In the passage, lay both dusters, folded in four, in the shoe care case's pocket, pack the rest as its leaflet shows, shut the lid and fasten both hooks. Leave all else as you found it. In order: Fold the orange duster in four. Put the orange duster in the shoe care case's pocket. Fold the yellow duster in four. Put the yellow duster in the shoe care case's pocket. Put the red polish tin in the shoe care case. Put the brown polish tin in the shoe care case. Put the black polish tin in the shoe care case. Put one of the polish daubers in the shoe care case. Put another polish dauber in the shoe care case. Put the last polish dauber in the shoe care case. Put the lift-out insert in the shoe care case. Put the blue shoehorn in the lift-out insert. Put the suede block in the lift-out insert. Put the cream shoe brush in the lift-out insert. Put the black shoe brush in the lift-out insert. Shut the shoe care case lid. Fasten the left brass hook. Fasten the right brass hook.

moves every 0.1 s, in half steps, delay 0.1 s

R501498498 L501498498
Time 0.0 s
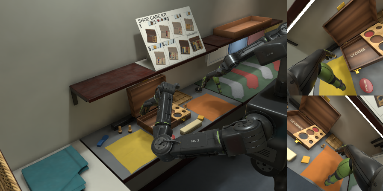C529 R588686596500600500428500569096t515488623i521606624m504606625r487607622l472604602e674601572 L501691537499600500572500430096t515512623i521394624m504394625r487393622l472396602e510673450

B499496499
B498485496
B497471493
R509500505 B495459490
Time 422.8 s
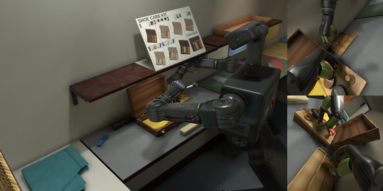C529 R536714640485598509424495435028t515525625i523569625m506569625r490541566l479539559e627663624 L537712596504600507526506404004t515464624i525440626m506449625r490457556l478458551e505661502

Lt500510500i500490499m500483500r500501502l500501501
Li500491499m500483500r501503503l500500503
Lt500505500i500497500m500490500r500502506l500501503
Lr500501504l501502506
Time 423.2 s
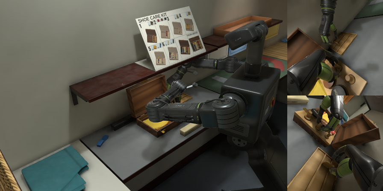C529 R536714640485598509424495435028t515525625i523569625m506569625r490541566l479539559e627663624 L536712596504600507526506404026t515473624i524431625m506433625r490459558l478459553e505661502

Lr500500503
Lr500500502l500500503
Lt500500501r500500502l500500502
Lr500500502
Lr500500502
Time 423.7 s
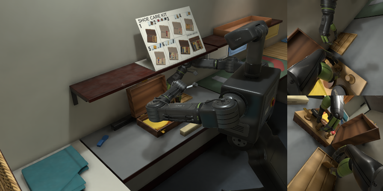C529 R536714640485598509424495435028t515525625i523569625m506569625r490541566l479539559e627663624 L536712596504600507526506404026t515474625i524433625m506432625r490460564l478461559e505661502

Lr500500502l501500501
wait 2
Rt500503499m500499499 L501494498
Rt501508498i500498500m500497499r500500498l500500499 L501490498
Rt500502500i500500501m500499500r500499500l501500500 L500484497499500502500
Rt500505499i500498500m500498500r500500499l500500499 L501480496499498502500
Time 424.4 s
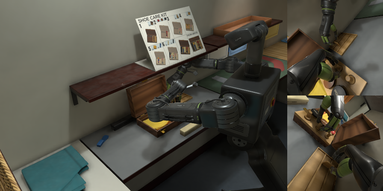C529 R536714640485598509424495435024t515528624i523568625m506568624r490541566l478539559e627663624 L537712597504600507526506404026t515473625i524433625m506432625r490460566l479461560e505661502

Rt500508498i500495499m500496499r500500497l501500497 L502478497500498503500
Rt500497501i500498500m500500501r500500501l500500501 L501478496500498503500
L492480491500496503500
Rr500500502l500500502 L481482482500494503500
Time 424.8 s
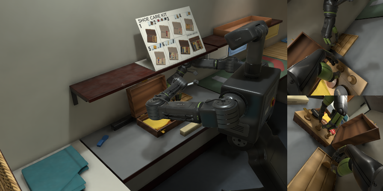C529 R536714640485598509424495435016t515534623i524565625m506565624r490540564l479539558e627663624 L537707596502600507527506404026t515473625i524433625m506432625r490460566l479461560e505658502

Ri500501500 L467488471500490503500
L454492461502486501500e477492464
L448496456503486502500
L445496456502486504500
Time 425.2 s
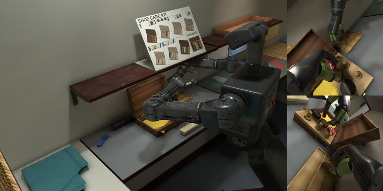C529 R536714640485598509424495435024t515527625i524566625m506567626r490540566l479539560e627663624 L530705591500600507534507406026t515473625i524433625m506432625r490460566l479461560e501657497

L447498455502484504500
L447498455502484504500
L444498455500484503500
L439498454502484501500e485492455
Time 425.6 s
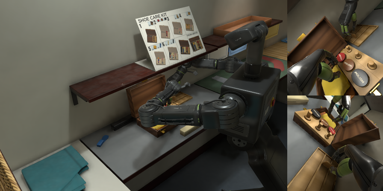C529 R536714640485598509424495435024t515527625i524566625m506567626r490540566l479539560e627663624 L517705582496600509544510411026t515473625i524433625m506432625r490460566l479461560e496657486

L433500452502484501500
L428502450500482500500
L425506450500480500500
L423504452500482500500
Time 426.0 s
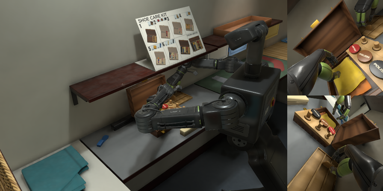C529 R536714640485598509424495435024t515527625i524566625m506567626r490540566l479539560e627663624 L503705571494599509556510418026t515473625i524433625m506432625r490460566l479461560e493656475

L423504452500482500500e493492454
L425506450500482500500
L423506449500480500500
L423506449500480500500
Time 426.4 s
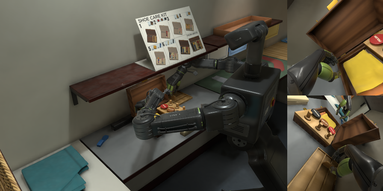C529 R536714640485598509424495435024t515527625i524566625m506567626r490540566l479539560e627663624 L486707561493599508567511426026t515473625i524433625m506432625r490460566l479461560e492656464

L425504450499482502500
L423504452499482502500
L423504452500482500500e500490474
L425506450500480500500
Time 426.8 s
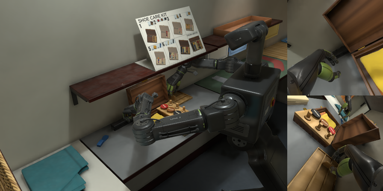C529 R536714640485598509424495435024t515527625i524566625m506567626r490540566l479539560e627663624 L468708551492599507577510437026t515473625i524433625m506432625r490460566l479461560e492656455

R501500498 L428506455502482501500
R501502498503500500500 L433510459500484500500
R500506497 L436510464498484499500
R501508498502500497500 L440512470498484499500
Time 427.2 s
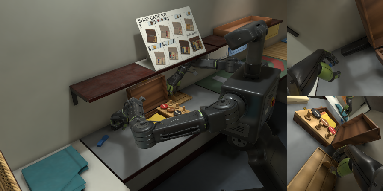C529 R536715640486598510424496435024t515527625i524566625m506567626r490540566l479539560e627663624 L452710541492600506585510448026t515473625i524433625m506432625r490460566l479461560e492655451

R501510498504500495500 L443514475500484497500
R498510499 L444514473500484497500
R500510497502498497500 L446514472498484499500
R501510498 L446514475498484499500e498500522
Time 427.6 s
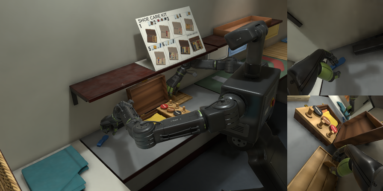C529 R536717640488599512424498435024t515527625i524566625m506567626r490540566l479539560e626663623 L439714535494600504591507458026t515473625i524433625m506432625r490460566l479461560e492656452

R501508498 L452514480498486496500
R501508498 L459512480498488496500
R501506498 L472512488498492496500
R501506498 L482512493498496496500
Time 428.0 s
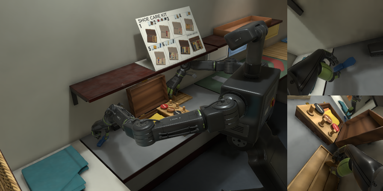C529 R536720640489599513424500435024t515527625i524566625m506567626r490540566l479539560e625664623 L428717530496600502595504468026t515473625i524433625m506432625r490460566l479461560e492657457

R503504500 L493510497498498496500
R503502500 L497506498498498496500
hold
L501498498
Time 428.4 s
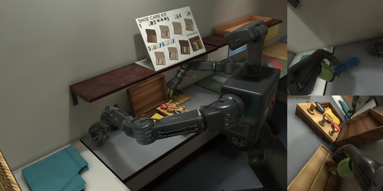C529 R536721640489599513424500435024t515527625i524566625m506567626r490540566l479539560e625665623 L425720529500600500596500471026t515473625i524433625m506432625r490460566l479461560e492658460

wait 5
L503498500
hold
hold
Rt500506500i500495500m500494500
hold
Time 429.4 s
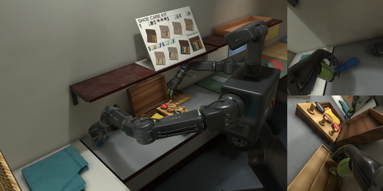C529 R536721640489599513424500435024t515527625i524566625m506566626r490540566l479539560e625665623 L425720529500600500596500471026t515473625i524433625m506432625r490460566l479461560e492658460

Rt500506500i500494500m500494500
Rt500505500i500494500m500494500
Rt500505500i500494500m500494500
Rt500505500i500494500m500494500
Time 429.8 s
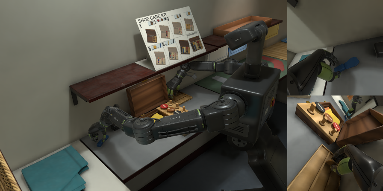C529 R536721640489599513424500435008t515535625i524559626m506558626r490540566l479539560e625665623 L425720529500600500596500471026t515473625i524433625m506432625r490460566l479461560e492658460

Rt500502500i500494500m500494500
Rt500503499i500498499m500499499
Rt501517493i498493496m500493495r500500499l500500499
R503498500t503531485i497487493m499487491r500500497l501500497
